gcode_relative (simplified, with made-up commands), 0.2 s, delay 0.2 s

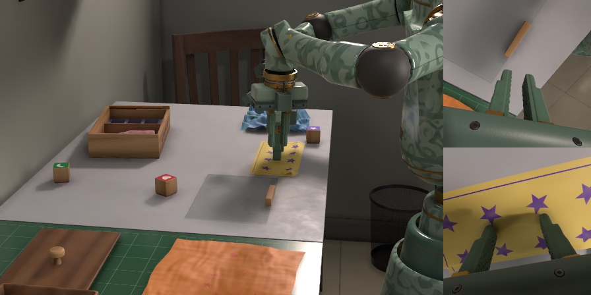R 458 1 19, 0 0 -100, -1 -100 0, 56. L 436 295 148, 1 -1 -100, -94 -34 -1, 16. Base. Camera 312 1771 650, 15 -93 -33, -99 -16 0

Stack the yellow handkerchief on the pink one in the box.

G4 P0
